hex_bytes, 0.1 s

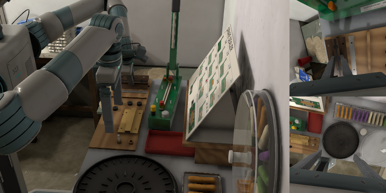R -106 578 831, 0 100 0, -10 0 -99, 128. L -88 826 1466, 7 88 47, -12 47 -87, 22. Base. Camera 870, -2 53 85, 100 3 0

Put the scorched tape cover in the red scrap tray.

80680080380080080000080D7AD7277AC7F7805D78800800800
